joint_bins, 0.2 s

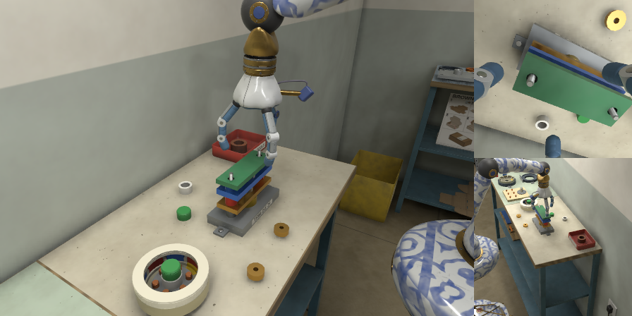R joints 8 23 24 90 -9 67 -68, 529 81 140, 2 1 -100, 9 100 1, 103, tips 0 -60 146, 51 30 146, -51 30 147. Torso joints 465. Base. Camera 252 610 431, 46 -75 -47, -86 -52 0

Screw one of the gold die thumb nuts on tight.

122 116 128 144 132 124 150 148 128 135 128 121 124 128 135 124 128 128 128 128 128
